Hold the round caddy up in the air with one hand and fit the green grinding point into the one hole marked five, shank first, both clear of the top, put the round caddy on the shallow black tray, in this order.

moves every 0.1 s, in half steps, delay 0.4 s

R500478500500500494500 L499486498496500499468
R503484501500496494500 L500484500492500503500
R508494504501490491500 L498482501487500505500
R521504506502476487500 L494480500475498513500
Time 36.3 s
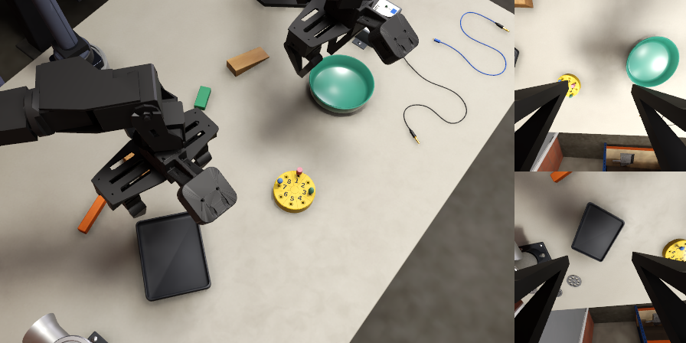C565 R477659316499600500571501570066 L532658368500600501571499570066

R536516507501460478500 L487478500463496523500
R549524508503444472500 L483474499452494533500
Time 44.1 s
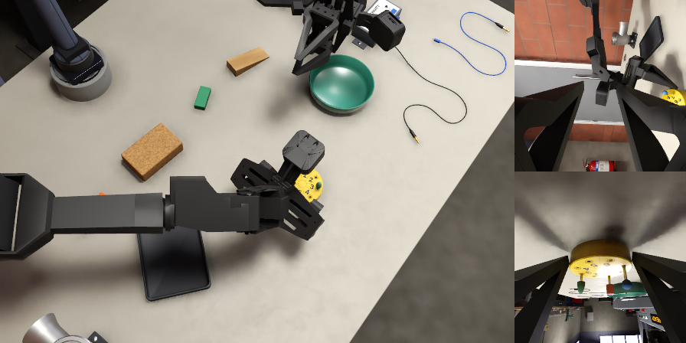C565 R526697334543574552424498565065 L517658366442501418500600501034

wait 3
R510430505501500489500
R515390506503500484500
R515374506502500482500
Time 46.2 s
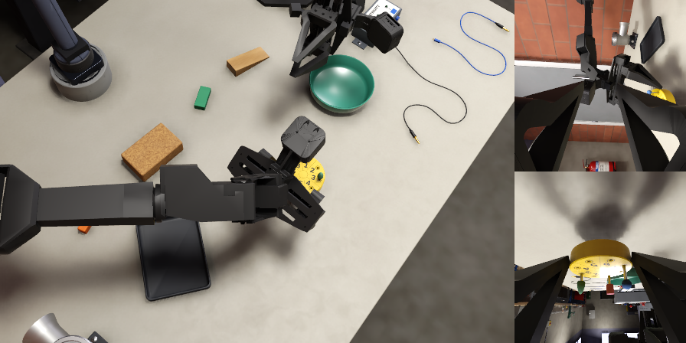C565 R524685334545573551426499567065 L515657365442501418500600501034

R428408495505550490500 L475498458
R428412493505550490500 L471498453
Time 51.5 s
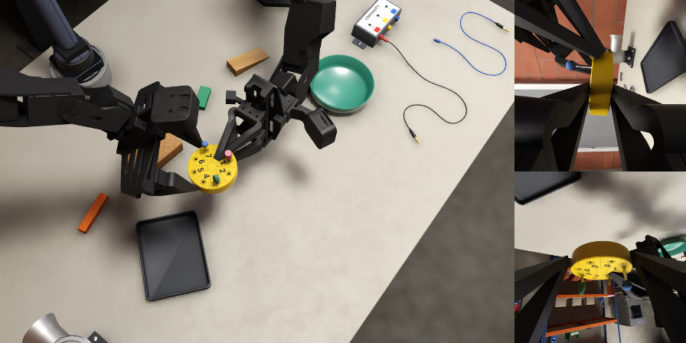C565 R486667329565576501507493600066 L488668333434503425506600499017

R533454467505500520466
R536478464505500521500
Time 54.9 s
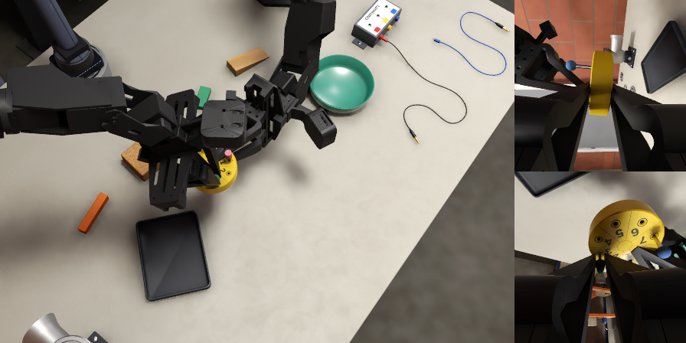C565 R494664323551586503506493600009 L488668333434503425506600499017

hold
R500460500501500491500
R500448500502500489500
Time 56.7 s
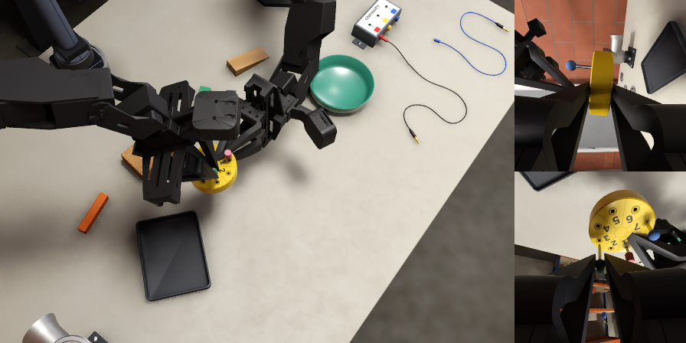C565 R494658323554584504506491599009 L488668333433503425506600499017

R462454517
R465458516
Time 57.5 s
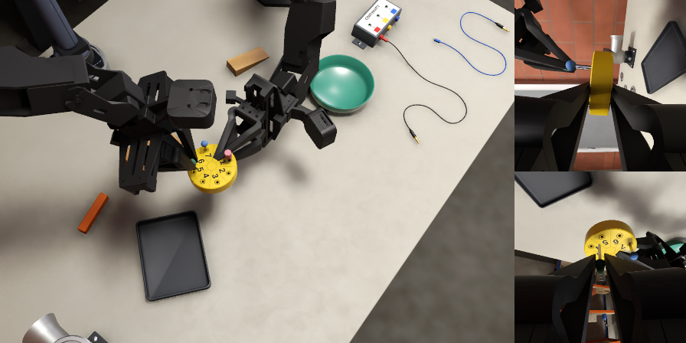C565 R486659327552585503506492599009 L488668333433503425506600499017

R497470503502500495500
R498478505503500497500
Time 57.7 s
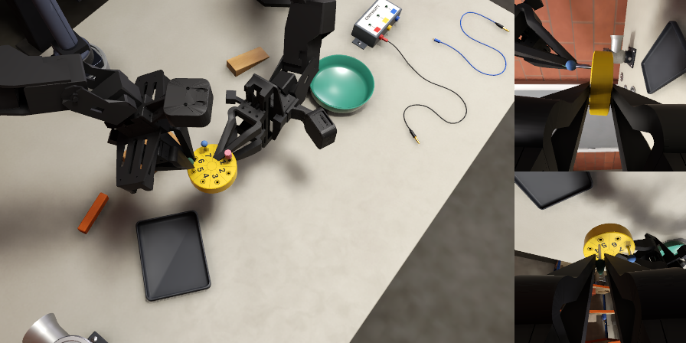C565 R485659327553585503506492600009 L488668333433503425506600499017

R499480504
hold
R501474502502500495500
R503470501502500493500
hold
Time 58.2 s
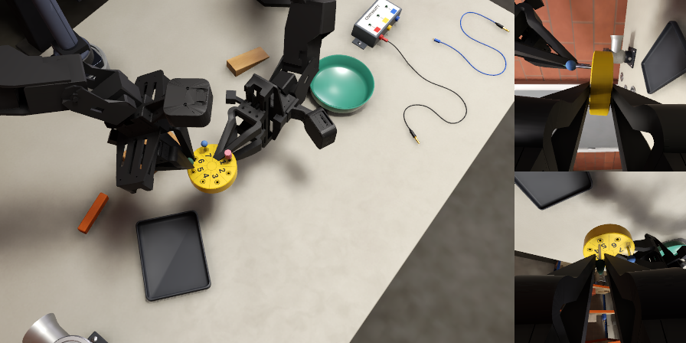C565 R485659327552585503506492599009 L488668333433503425506600499017

hold
R504482501501500496500
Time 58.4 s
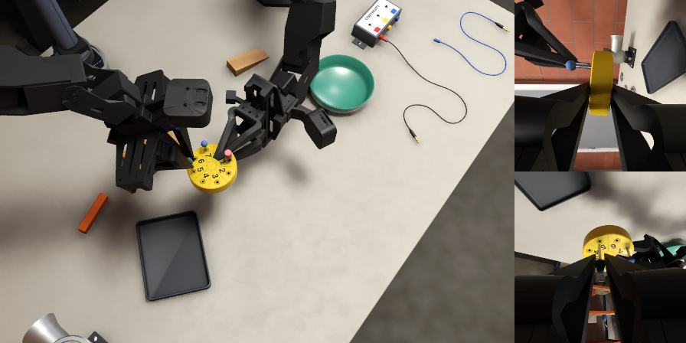C565 R485659327552585504507492599009 L488668333433503425506600499017

R506494500499500498500
R506498500
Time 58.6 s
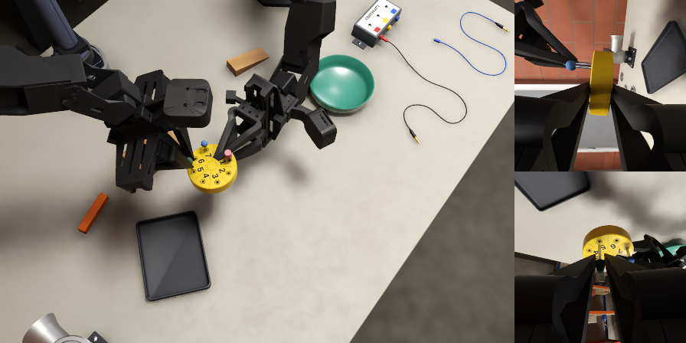C565 R485659327552585504507492599009 L488668333433503425506600499017

R506502498
R506500500499500498500
R506500500500500500500
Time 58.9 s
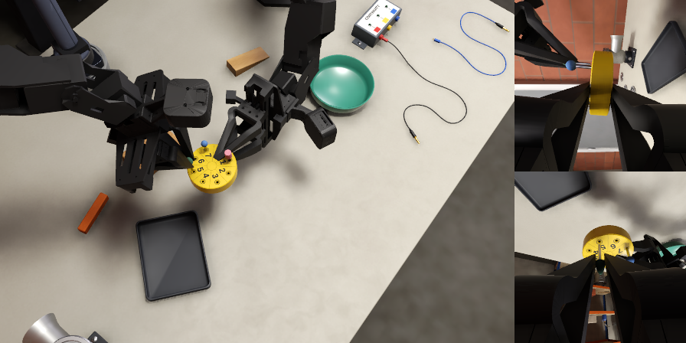C565 R485659327552585504507492599009 L488668333433503425506600499017

R504500501
hold
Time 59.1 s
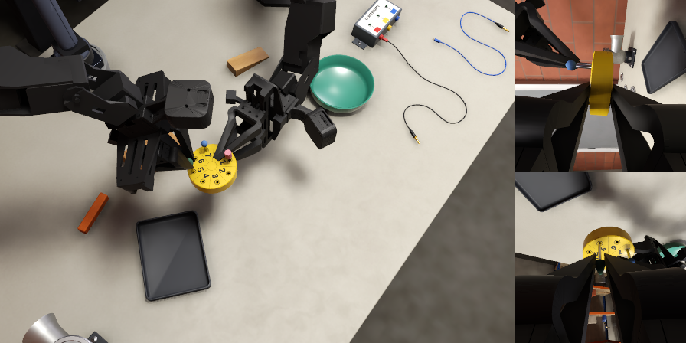C565 R485660327551586503507492599009 L488668333433503425506600499017

hold
hold
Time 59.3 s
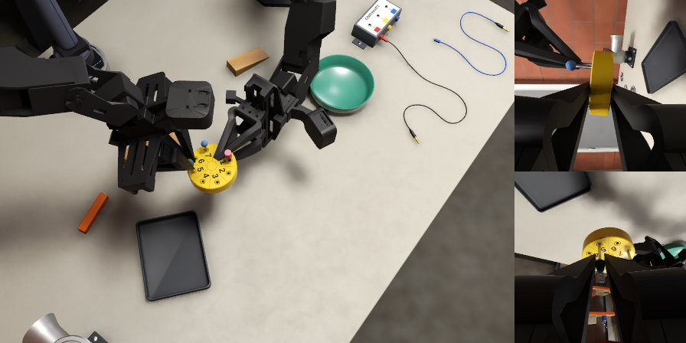C565 R485661327551586503507492599009 L488668333433503425506600498017

R504490501
R506490500501500496500
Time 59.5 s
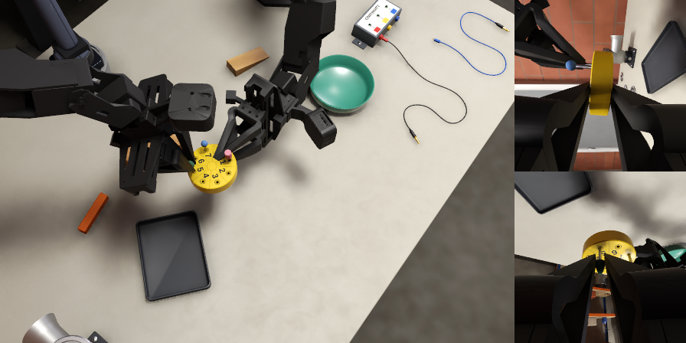C565 R485662327550586503507493600009 L488668333433503425506600498017

R506494500
R506496500501500497500
R506500500
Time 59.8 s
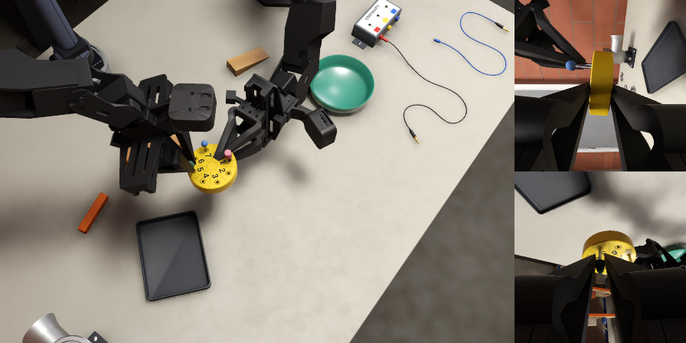C565 R485662327550586503507493600009 L488668333433503425506600498017

R504502501500500500500
R504504501
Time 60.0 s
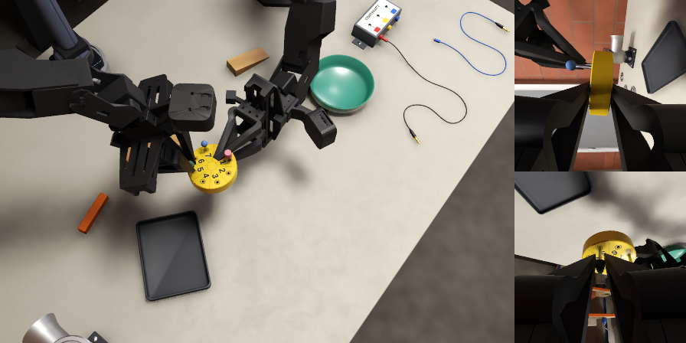C565 R486662327551586503507493600009 L488668333433503425506600498017

R504506501498500501500
R504506501
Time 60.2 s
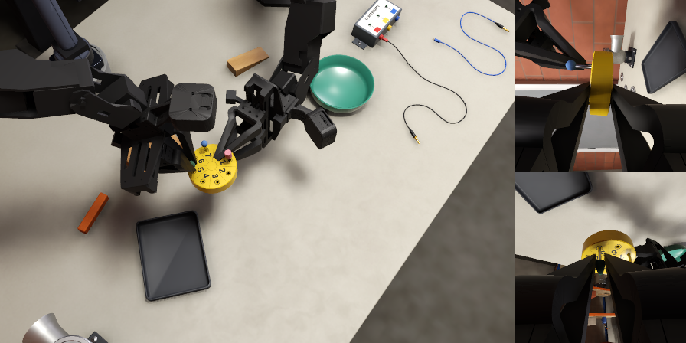C565 R486662327551586503507492599009 L488668333433503425506600498017

R504506501500500500500
R504502501500500500500
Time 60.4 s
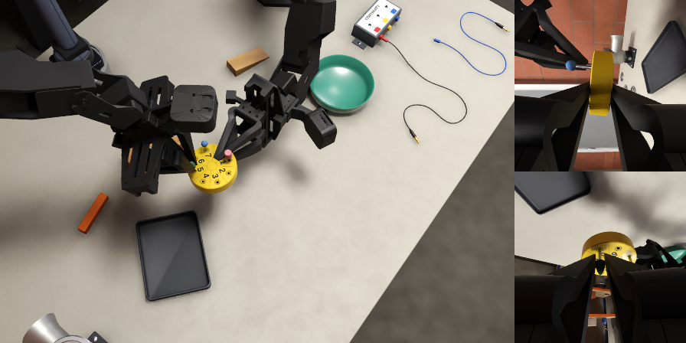C565 R486663327550587503507493600009 L488668333434503425506600498017

hold
hold
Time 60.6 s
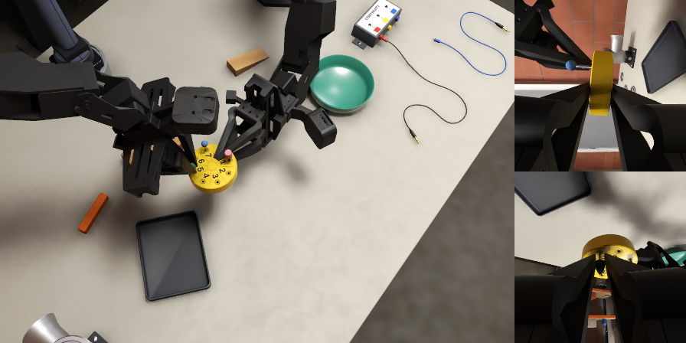C565 R486664327549587503507493600009 L488668333434503425506600498017

hold
R503490501501500497510
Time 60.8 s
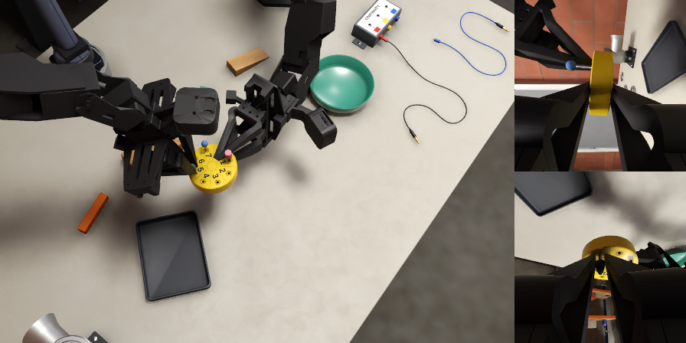C565 R486664327549587503507493600009 L488668333434503425506600498017

R502478499501500496500
R503462501502500493500
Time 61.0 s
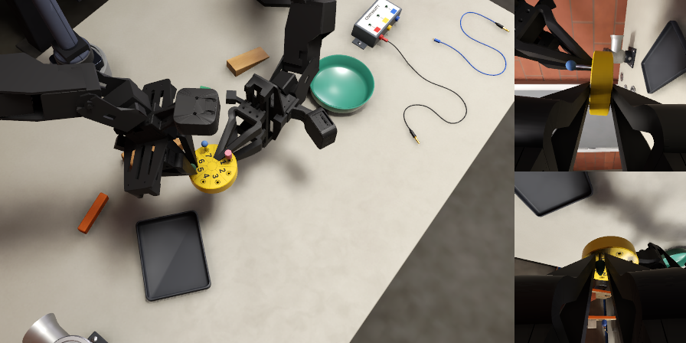C565 R486665327549587503507493600009 L488668333434503425506600499017

R503448501503500490500
R503444501505498490500
R503442503504498488540
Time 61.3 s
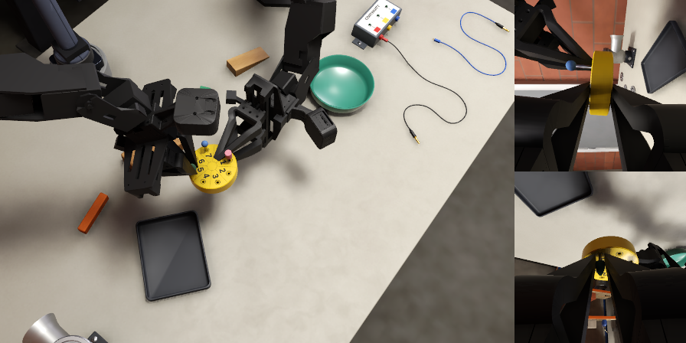C565 R486665327549587502507493600017 L488668333434503425506600499017

R503444501504500488540
R504444499504500488538
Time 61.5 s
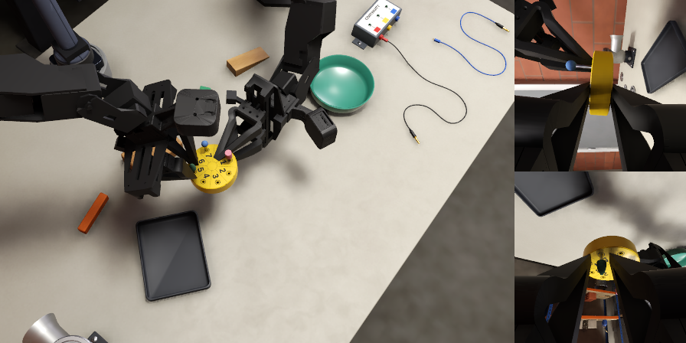C565 R486665327549587502507494600019 L488668333434503425506600499017

hold
hold
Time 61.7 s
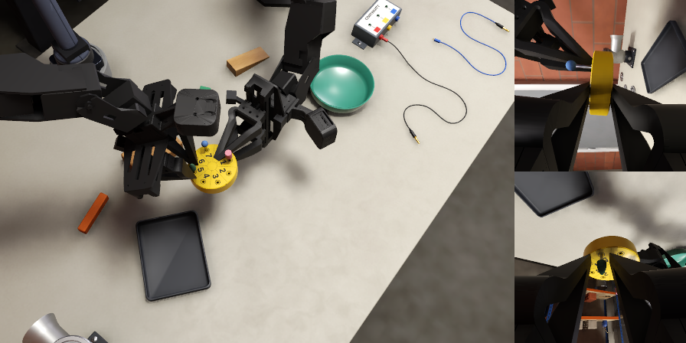C565 R486664327549587503506493600023 L488668333434503425506600499017

hold
hold
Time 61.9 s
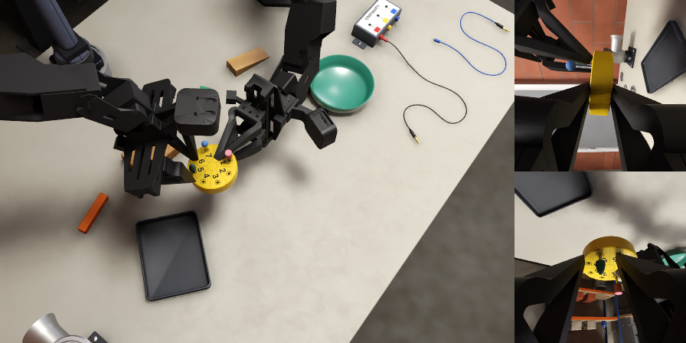C565 R486664327549587503506493600041 L488668333434503425506600499017

hold
R503446501
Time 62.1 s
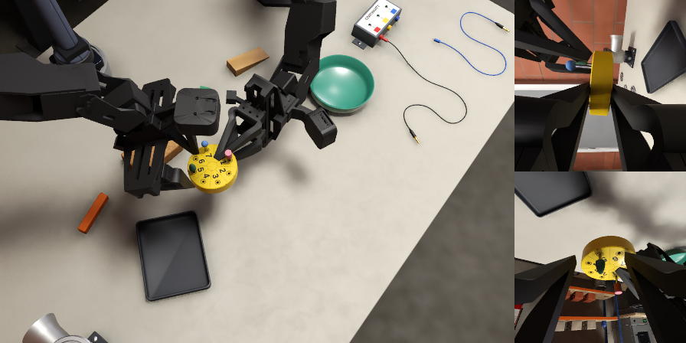C565 R486664327549587503506493600059 L488668333434503425506600499017

R498452505502500487500
R491460510
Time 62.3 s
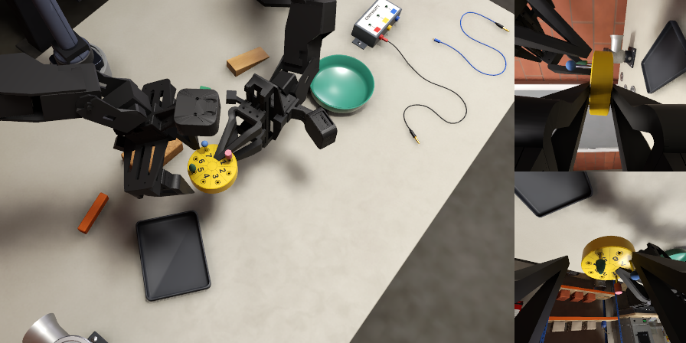C565 R486664327549587504506493600066 L488668333434503425506600498017

R486470515501500485500
R482478517501500485500
R486476515503500484500
R491470511
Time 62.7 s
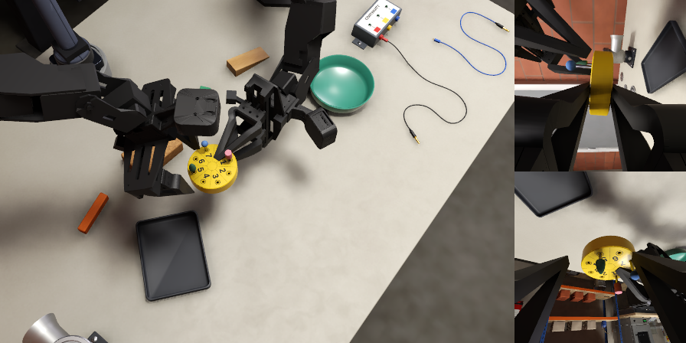C565 R486664328549587503506493600066 L488668333434503425506600498017

R496464506
hold
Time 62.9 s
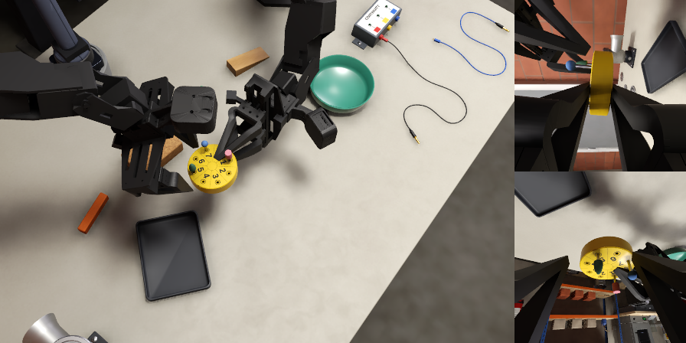C565 R485665329550586503507493600066 L488668333434503425506600498017

hold
hold
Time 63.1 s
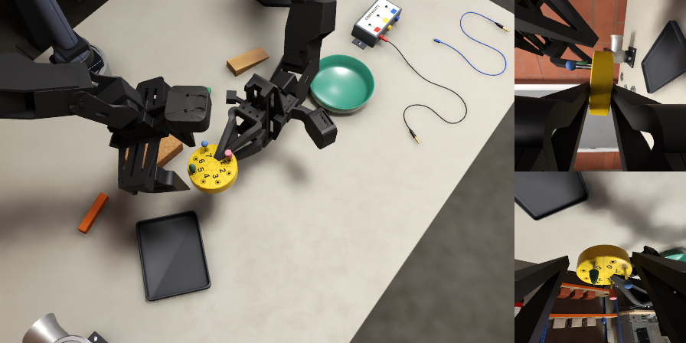C565 R484666330552585503507492599066 L488668333434503425506600498017

R509472501501500491500
R519484500500500494500
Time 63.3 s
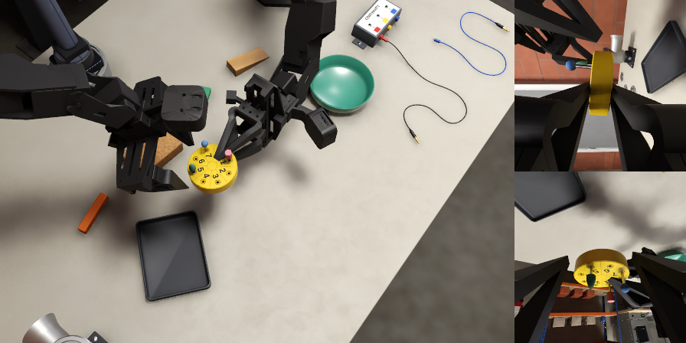C565 R483667330552585503507492599066 L488668333434503425506600498017

R527488499
R534492499
R533492497501502496500
R529486499
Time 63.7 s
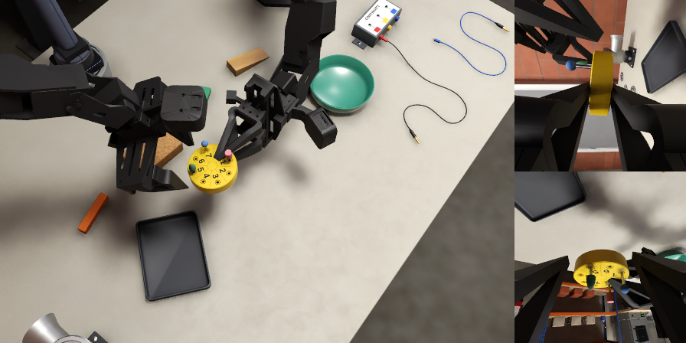C565 R484667330553585503507492599066 L488668333434503425506600498017

hold
R516482499501500497500
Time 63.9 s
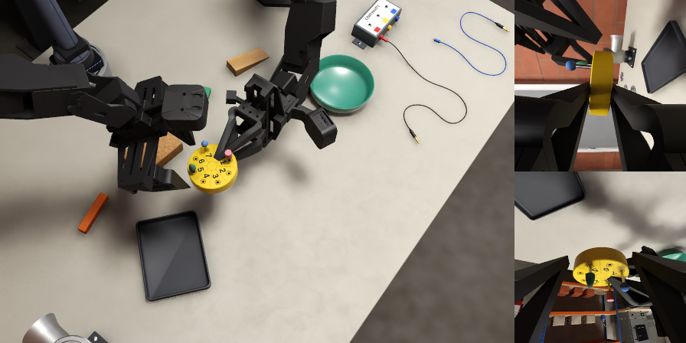C565 R485667330553585503506492600066 L488668333434503425506600498017

L497472499494500502500
hold
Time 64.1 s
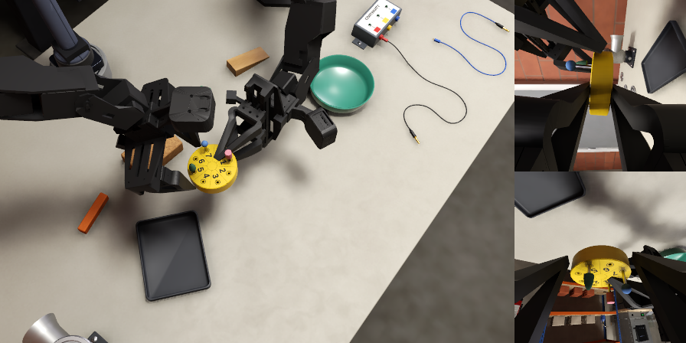C565 R487668330553585503507493600066 L488668333434503425506600498017

R509482501501500496500 L497472499
R509482501
